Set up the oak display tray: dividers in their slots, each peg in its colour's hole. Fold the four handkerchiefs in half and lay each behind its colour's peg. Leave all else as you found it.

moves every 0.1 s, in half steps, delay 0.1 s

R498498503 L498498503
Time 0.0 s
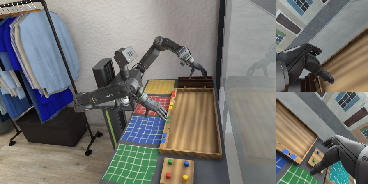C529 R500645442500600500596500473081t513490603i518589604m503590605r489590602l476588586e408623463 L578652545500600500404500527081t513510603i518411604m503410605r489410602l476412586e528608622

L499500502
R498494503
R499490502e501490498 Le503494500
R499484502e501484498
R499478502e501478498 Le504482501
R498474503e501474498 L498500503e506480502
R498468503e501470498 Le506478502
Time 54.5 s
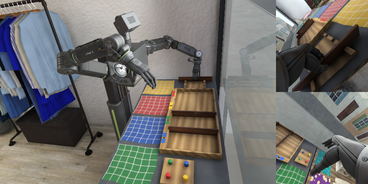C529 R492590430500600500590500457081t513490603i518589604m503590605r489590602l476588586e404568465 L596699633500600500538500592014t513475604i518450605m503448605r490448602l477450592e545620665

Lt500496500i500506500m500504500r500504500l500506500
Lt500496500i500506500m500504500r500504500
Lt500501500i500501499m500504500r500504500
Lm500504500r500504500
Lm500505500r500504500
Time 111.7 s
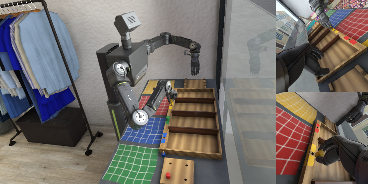C529 R530689539500600500558501581016t514525604i520554605m505554605r492535548l482535544e475660461 L583666593500600500527500596039t512486604i518435605m503435605r490434602l477433592e542612668

hold
hold
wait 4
R497500498
hold
hold
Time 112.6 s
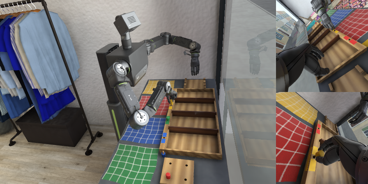C529 R530690541500600500558500581016t514525604i520554605m505554605r492535548l482535544e475662462 L583666593500600500527500596039t512486604i518435605m503435605r490434602l477433592e542612668

hold
R497502498
R497504498
R497506498
R497506498
R497508498
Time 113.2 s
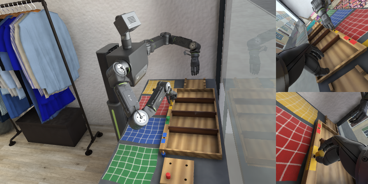C529 R530691540500600500558500581016t514525604i520554605m505554605r492535548l482535544e475662462 L583666593500600500527500596039t512486604i518435605m503435605r490434602l477433592e542612668

R497510498
R497510498
R498510499
R497510500
R497512500
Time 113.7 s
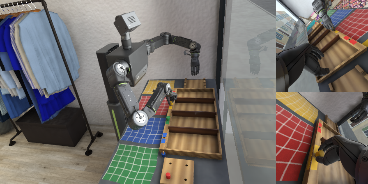C529 R530693540500600500558500581016t514525604i520554605m505554605r492535548l482535544e474662462 L583666593500600500527500596039t512486604i518435605m503435605r490434602l477433592e542612668

R497512500
R498512499
R498510499
R497510498
R497508498
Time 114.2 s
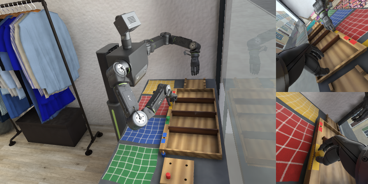C529 R530696540500600500558500581016t514525604i520554605m505554605r492535548l482535544e473663462 L583666593500600500527500596039t512486604i518435605m503435605r490434602l477433592e542612668

R498506499
R498504499
hold
hold
hold
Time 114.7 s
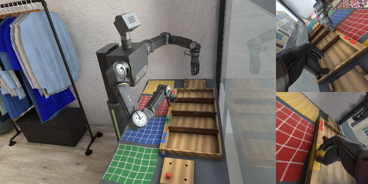C529 R530697540500600500558500581016t513524604i520554605m505554605r492535548l482535544e472663462 L583666593500600500527500596039t512486604i518435605m503435605r490434602l477433592e542612668

Rt499505499m500499500
Rt500502500i500499500
R497498500t500499500i500501500m500501500
Rt500499500i500502500m500501500
Rt500498500i500502500m500502500
Rt500498500i500503500m500503500
Rt500494500i500505500m500506500r500500501l500500501
Rt500494500i500506500m500506500r500499504l500498502
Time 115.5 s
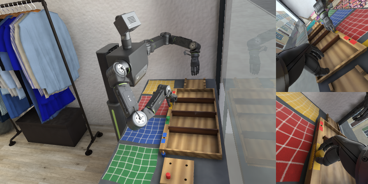C529 R530696540500600500558500581025t513521605i520558605m505558605r492535548l482535544e473663462 L583666593500600500527500596039t512486604i518435605m503435605r490434602l477433592e542612668

Rr500499503l500499502
Rm500502500l501498503
Rm500501500r500500502
Rl501499502
hold
Rr500500502l500500501
Rl500500501
Rl500500501
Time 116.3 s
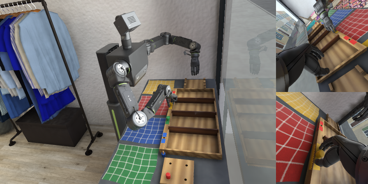C529 R530696540500600500558500581033t513516605i520562605m506562605r492534554l482532549e473663462 L583666593500600500527500596039t512486604i518435605m503435605r490434602l477433592e542612668

Rr500500502l500500501
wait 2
R498480499l500501501
R498462499
R497450498
R496450495
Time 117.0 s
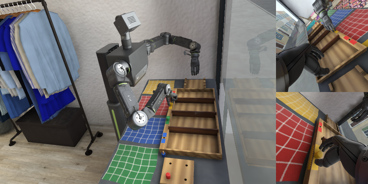C529 R530692540501600500558500581033t513516605i520562605m506562605r492534556l482533550e474662462 L583666593500600500527500596039t512486604i518435605m503435605r490434602l477433592e542612668

R494452478
R490458459
R485468435500502500500
R483478421
R482488413500508500500
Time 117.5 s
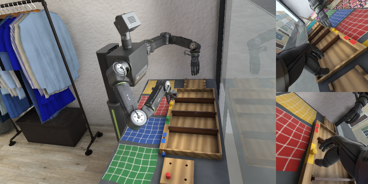C529 R528684532501600500559500581033t513516605i520562605m506562605r492534556l482533550e471656455 L583666593500600500527500596039t512486604i518435605m503435605r490434602l477433592e542612668

R483494411500512500500
R482498408499516502500
R482498406499518502500
R480498402500518500500
R478500398500518500500
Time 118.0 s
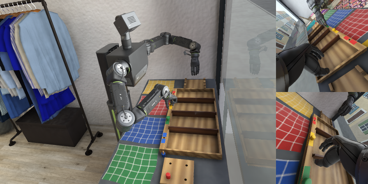C529 R525684514500600500567500575033t513516605i520562605m506562605r492534556l482533550e456647446 L583666593500600500527500596039t512486604i518435605m503435605r490434602l477433592e542612668

R477500395500518500500
R478500393500520500500
R478498390500520500500
R479500386500520500500
R477500385499520502500
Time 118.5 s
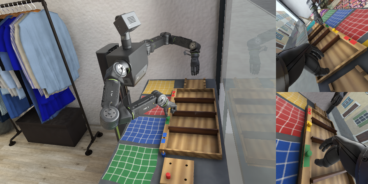C529 R521684492500600501576499565033t513516605i520562605m506562605r492534556l482533550e440634440 L583666593500600500527500596039t512486604i518435605m503435605r490434602l477433592e542612668

R478500383499522502500
R477500385499522502500
R478500383498522499500
R478498383498522499500
R477500382498522499500
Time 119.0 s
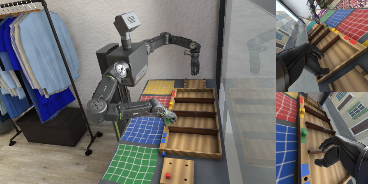C529 R517684469500600500585500553033t513516605i520562605m506562605r492534556l482533550e429620439 L583666593500600500527500596039t512486604i518435605m503435605r490434602l477433592e542612668

R475500384500522500500
R477500385500520500500
R478500388500520500500
R478500390497520500500
R478500393497520500500
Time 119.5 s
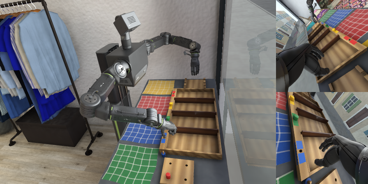C529 R513684446500600501591500541033t513516605i520562605m506562605r492534556l482533550e424613440 L583666593500600500527500596039t512486604i518435605m503435605r490434602l477433592e542612668

R479500396497520500500
R481500400500520500500
R481500403500520500500
R482500408500518500500
R482500413498518499500
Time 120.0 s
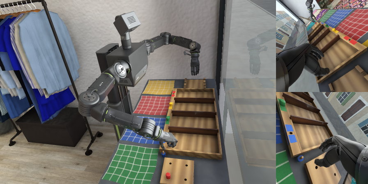C529 R510684426500600501596500528033t513516605i520562605m506562605r492534556l482533550e424612440 L583666593500600500527500596039t512486604i518435605m503435605r490434602l477433592e542612668

R482500418497516500500
R483500421497516500500
R485502425499514502500
R486506431500512500500
R488516437
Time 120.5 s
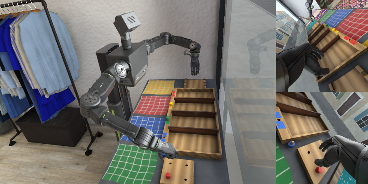C529 R507685410500600500598500518033t513516605i520562605m506562605r492534556l482533550e426615439 L583666593500600500527500596039t512486604i518435605m503435605r490434602l477433592e542612668

R488524445
R489530450
R489530457
R492522470
hold
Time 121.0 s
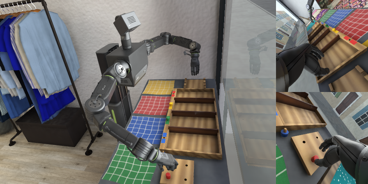C529 R505690400500600501599500516033t513516605i520562605m506562605r492534556l482533550e430622439 L583666593500600500527500596039t512486604i518435605m503435605r490434602l477433592e542612668

hold
R497500500
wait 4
R500498503
hold
hold
hold
R499504502
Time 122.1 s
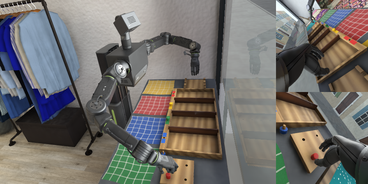C529 R505691399500600500599500516033t513516605i520562605m506562605r492534556l482533550e431622439 L583666593500600500527500596039t512486604i518435605m503435605r490434602l477433592e542612668

R499512502
R497520500
R497526500
R498528503
R498528503
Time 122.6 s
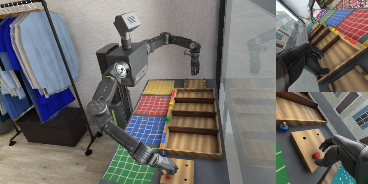C529 R505695399500600500599500516033t513516605i520562605m506562605r492534556l482533550e432625439 L583666593500600500527500596039t512486604i518435605m503435605r490434602l477433592e542612668

R498526503
R499522502498500499500
hold
hold
hold
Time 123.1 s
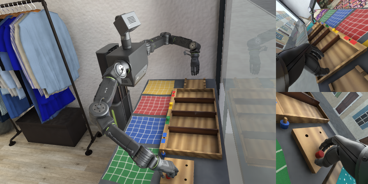C529 R505699399500600500599500516033t513516605i520562605m506562605r492534556l482533550e432627439 L583666593500600500527500596039t512486604i518435605m503435605r490434602l477433592e542612668

hold
Rt500503500i500498500m500497500
Rt500505500i500495500m500495500
Rt500505500m500495500
Rt500505500i500495500m500495500
Rt500505500i500495500m500496500
Rt500504499i499498500m500498500r500500499l500500499
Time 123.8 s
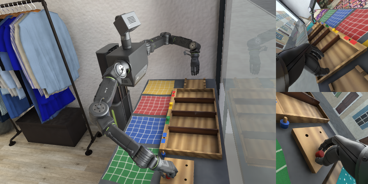C529 R505699399500600500599500516021t513522605i520556605m505556605r492534556l482533550e432627439 L583666593500600500527500596039t512486604i518435605m503435605r490434602l477433592e542612668

R499500502t499501500i500499500m500498500
Rt500503499i499498499m500498499
Rt500507498i499496499m500496498r500500498l500500498
Rt500506499m500497499r500500497
Ri500498500l501500498
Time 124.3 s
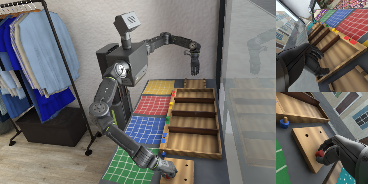C529 R505699399500600500599500516017t513525604i519554605m506554605r492534554l482533548e433627439 L583666593500600500527500596039t512486604i518435605m503435605r490434602l477433592e542612668

Rr500500498l501500498
Rt500506498r500500498
Ri500497499m500496499r499500498l500500498
hold
hold
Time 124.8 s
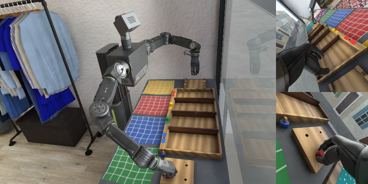C529 R505699399500600500599500516016t513525604i520553605m506554605r491534550l482533545e433627439 L583666593500600500527500596039t512486604i518435605m503435605r490434602l477433592e542612668

Rt501507499r500501499l500501499
hold
Rr500501499
Rr500501499
Rt500506499
Rt500505499m499497499
Rt500504499i499498500r500500501l500500501
R497494500t500503499i499499500m500498499
R497484500m500499500r500499502l500499502
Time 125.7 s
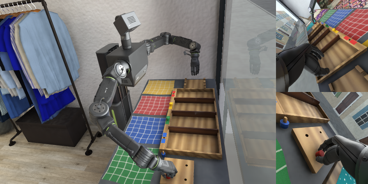C529 R505699399500600500599500516017t513524605i520554605m505554605r492535549l482534545e432627439 L583666593500600500527500596039t512486604i518435605m503435605r490434602l477433592e542612668

R499474502t500502500i500499500r500499502
R499468502t500503499
R499466502t500504499i500498499m500498499
R499466502t500503499l501500501
R500464507r500500501
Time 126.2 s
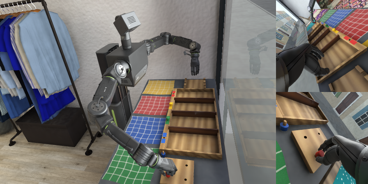C529 R505695399500600500599500516017t513524604i520554605m505554605r492534551l482533547e431624439 L583666593500600500527500596039t512486604i518435605m503435605r490434602l477433592e542612668

R501462516t500506499i500498500m500497499
R502458524t501508498i500497500r500501499l500501499
R505454531r500500498
R506456536i499496499r500500498l500500498
R505462541t500504499i499497499r500500498l500500498
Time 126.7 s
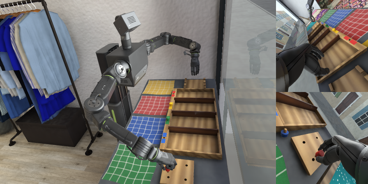C529 R506687403500600499599500516016t513525604i520554606m505554605r492535551l482534546e427618439 L583666593500600500527500596039t512486604i518435605m503435605r490434602l477433592e542612668

R507472545500498500500t500503499r500501499l500500499
R508482547500494500500m500498499l500500501
R509492553502492501500r500500501
R509496556502490501500t500506499m500498499
R510498561501488498500t500507498i500497499m500497499
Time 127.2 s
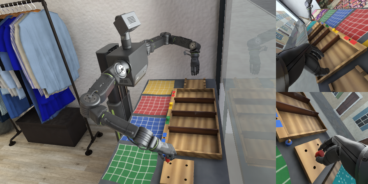C529 R507682412500600499598500519017t513524604i520553605m505554605r492535550l482534546e425613440 L583666593500600500527500596039t512486604i518435605m503435605r490434602l477433592e542612668

R510498564501488498500t500508498r500500499l500501499
R511498567501488498500i499496499l500501498
R513500571500488500500r500501498
R513500574500488500500
R513500578500486500500
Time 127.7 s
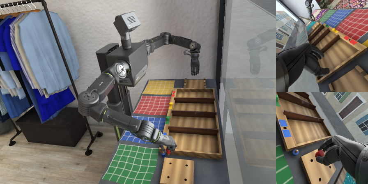C529 R510682424500600499596500527016t513525604i520554605m505554605r492535549l482535544e423611440 L583666593500600500527500596039t512486604i518435605m503435605r490434602l477433592e542612668

R515498582502486501500
R515498585502486501500
R516498588501486498500
R516500591501486498500
R517500593501486498500
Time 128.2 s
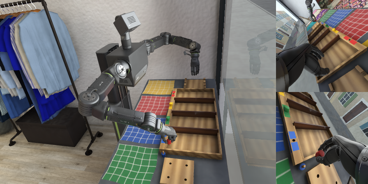C529 R513682441500600499593500536016t513525604i520554605m505554605r492536548l482535544e424612440 L583666593500600500527500596039t512486604i518435605m503435605r490434602l477433592e542612668

R519500597500484500500
R519498600500484500500
R518498602500484500500
R520498603501486498500e528536495
R518498604501486498500t501506499
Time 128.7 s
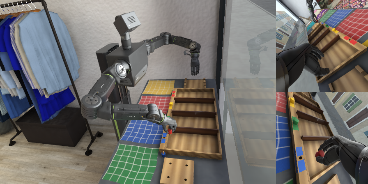C529 R517683460500600499589501545016t513525604i520554605m505554605r492536548l482535544e427618439 L583666593500600500527500596039t512486604i518435605m503435605r490434602l477433592e542612668

R520498606501484498500
R519498607500484500500
R520498608500484500500
R521498611500484500500t500505499i500497499
R521498611501484498500t500504499m500498499r500499501l501499501
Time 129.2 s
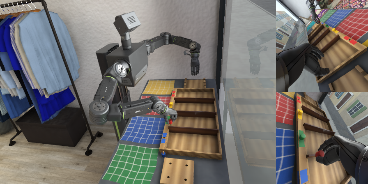C529 R521683481500600499584500555016t513525604i520553605m505554605r492536548l482535544e436629439 L583666593500600500527500596039t512486604i518435605m503435605r490434602l477433592e542612668

R519500610501484498500i500498499m500499500r500499502
R520500608501484498500t500503499l501499502
R519498610500484500500t500504499
R520498608500486500500t500505499i499497500m500498499
R519498607500486500500t501507499m500497499l500501500
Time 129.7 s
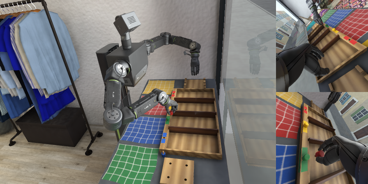C529 R526683505500600499577500564017t513524604i520554605m505554605r492535551l482533546e451644443 L583666593500600500527500596039t512486604i518435605m503435605r490434602l477433592e542612668

R519498607501486498500i499496499r499500499l500501499
R518498604501484498500t501506499
R518498604500484500500t500504499i500497499m500498499
R518498602500484500500t500503499i500498499e593528545
R517500599500486500500m500499500r500500501l500499501e594514543
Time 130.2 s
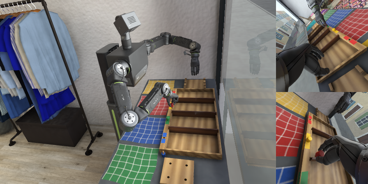C529 R530683524500600499570500571017t513524605i520553605m505554605r491535550l482534545e469655453 L583666593500600500527500596039t512486604i518435605m503435605r490434602l477433592e542612668

R517500596501486498500t500502499i500499500r500500502l500499502e594496538
R515498592501486498500t500504499e590494543
R514498589501486498500t500505499i499498500m500498499e585494546
R514498587500486500500i499497499l501500500e583488545
R514500584502486501500r500500499l501500499e578488549
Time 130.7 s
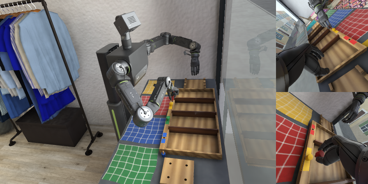C529 R534683544500600499563501578017t513524604i520554605m505554605r491535552l482533547e487654462 L583666593500600500527500596039t512486604i518435605m503435605r490434602l477433592e542612668

R513500581502486501500
R511500577501488498500
R512498573501488498500t501505499
R511498570501488498500
R511498567501488498500e545496554
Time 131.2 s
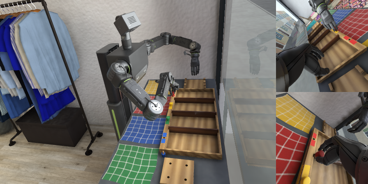C529 R537683559500600499556501583017t513524604i520553605m505554605r491534551l482533546e499654473 L583666593500600500527500596039t512486604i518435605m503435605r490434602l477433592e542613668

R509500563501490498500e548482547
R509502559501492498500e544478542
R507510555
R508518550
R506528546
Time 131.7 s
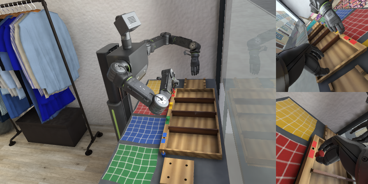C529 R539684572500600500551500586017t513524604i520554605m505554605r491534551l482533546e506652482 L583666593500600500527500596039t512486604i518435605m503435605r490434602l477433592e542612668

R507532542
R505532538
R503526530
R502514518
R499506509
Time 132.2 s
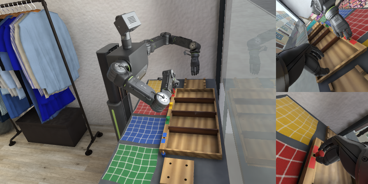C529 R541690580500600500551500586017t513524604i520554605m505554605r491534551l482533546e507655489 L583666593500600500527500596039t512486604i518435605m503435605r490434602l477433592e542612668

R498500503500500500500
hold
hold
R498502496
R498504496
R498506496
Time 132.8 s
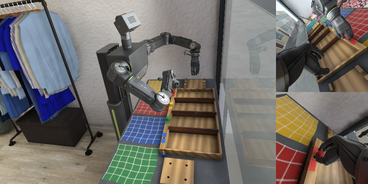C529 R541691580500600500551500586017t513524604i520554605m505554605r491534551l482533546e507655489 L583666593500600500527500596039t512486604i518435605m503435605r490434602l477433592e542612668

R498506496
R498508499
R498510499
R498512499
R498512499
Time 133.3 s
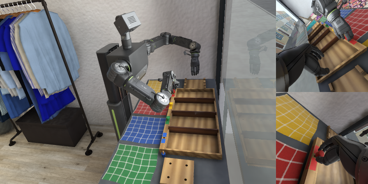C529 R541693580500600500551500586017t513524604i520554605m505554605r491534551l482533546e507656489 L583666593500600500527500596039t512486604i518435605m503435605r490434602l477433592e542612668

R498512499
R497510500
R497510500t499505499
R497510498
R497510498
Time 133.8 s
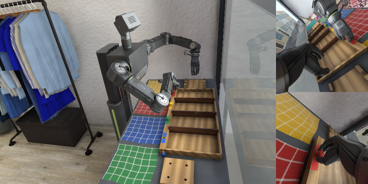C529 R541695580500600500551500586017t513524605i520553605m505554605r491534551l482533546e506657489 L583666593500600500527500596039t512486604i518435605m503435605r490434602l477433592e542612668

R497508498
R498506499
hold
hold
Rt501504499
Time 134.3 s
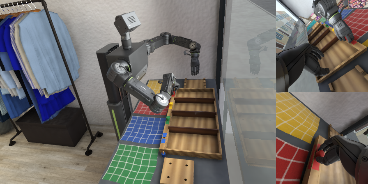C529 R541697580500600500551500586016t512524604i520553605m505553605r491534551l482533546e506657489 L583666593500600500527500596039t512486604i518435605m503435605r490434602l477433592e542612668

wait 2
Rt501502500i500499500m500499500
R497498500t499500500i500499500m500501500
Rt500499500i500501500
Rt500498500i500502500m500502500
Rt500498500i500503500m500503500
Rt500497500i500503500m500503500
Rt500494500i500506500m500507500r500500502l500500501
